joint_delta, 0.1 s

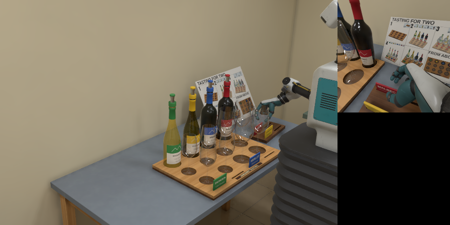R joints 27 38 62 78 -69 -21, 529 -405 94, -3 54 -84, 99 13 5, 32, tips 15 23 124, 23 70 125, 6 70 125, -10 40 66, -22 39 59. Torso joints 403. Base. Camera -532 1402 989, 64 -66 -39, -72 -70 0

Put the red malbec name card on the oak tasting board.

R501497495498502496501t500500500m499500500r500500500l500500500 B500500500
